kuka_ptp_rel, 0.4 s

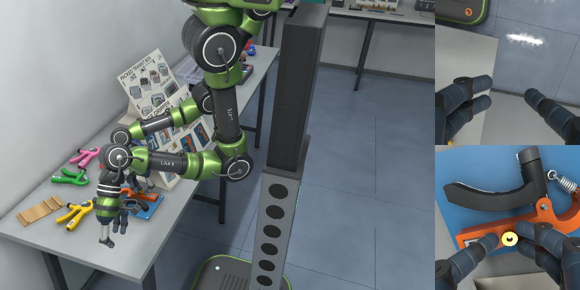R joints -38 20 58 28 -105 46, 401 92 52, 2 1 -100, 99 -12 2, 17, tips 0 -18 146, 12 16 146, -12 17 147. L joints 39 -17 128 -32 -88 -128, 276 451 223, 0 -2 -100, -11 99 -2, 33, tips 0 26 146, 12 -24 146, -12 -24 146. Torso joints 836. Base. Camera -203 1043 1035, 25 -78 -57, -95 -32 3

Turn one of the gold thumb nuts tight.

R: PTP_REL {A1 -5.42, A2 2.97, A3 -4.61, A4 -25.52, A5 -5.52, A6 -41.03}
R: GRIP(17.1)
L: GRIP(32.5)
